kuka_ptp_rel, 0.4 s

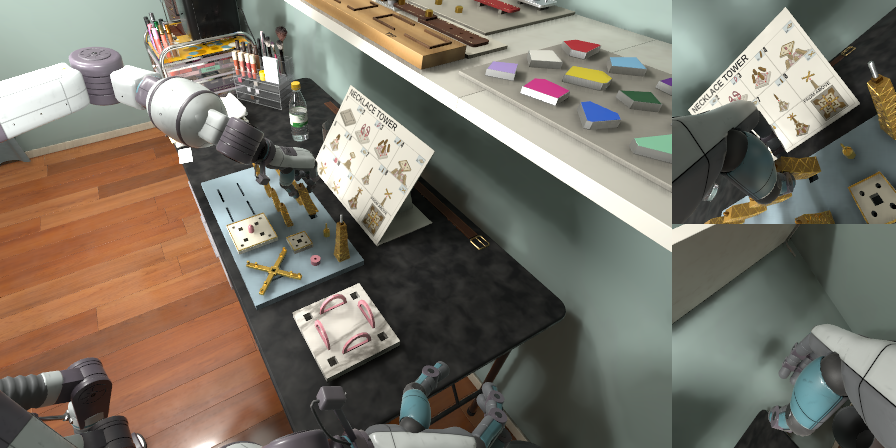R joints 39 21 46 121 33 -66 67, 648 -640 997, 90 31 -30, 32 -95 0, 45, tips 21 26 153, 30 91 154, 6 91 154. L joints 118 29 -96 103 40 -74 72, 817 -5 862, 14 12 -98, -98 15 -12, 6, tips 21 -39 153, 24 -77 155, 9 -55 79. Torso joints 361. Base. Camera 372 -719 1540, 44 57 -70, 78 -63 -2

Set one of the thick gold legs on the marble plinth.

R: PTP_REL {A1 0.08, A2 0.05, A3 -0.03, A4 0.17, A5 -0.07, A6 -0.15, A7 0.12}
R: GRIP(44.7)
L: PTP_REL {A1 0.81, A2 -8.47, A3 1.34, A4 1.02, A5 1.00, A6 -7.77, A7 5.40}
L: GRIP(0.0)
SET_torso({t1 -0.8})
